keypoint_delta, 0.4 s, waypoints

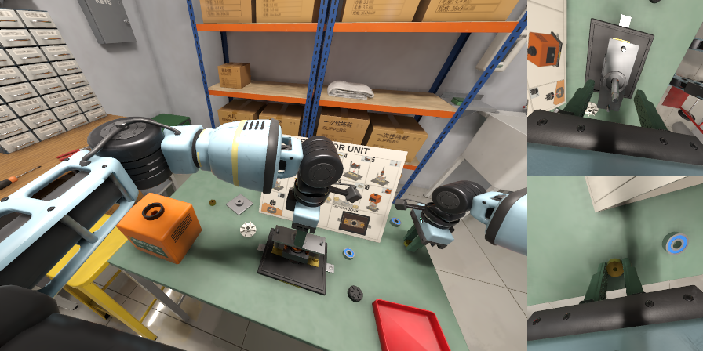R 458 513 286, 0 100 0, 30 0 95, 24. L 94 387 252, -1 100 0, -30 -1 -95, 64. Base. Head 12 40. Camera 1345, 0 64 77, 100 0 0

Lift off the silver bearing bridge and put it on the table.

R500503499503501510497501491 L499509500502499500502499500 B500500500
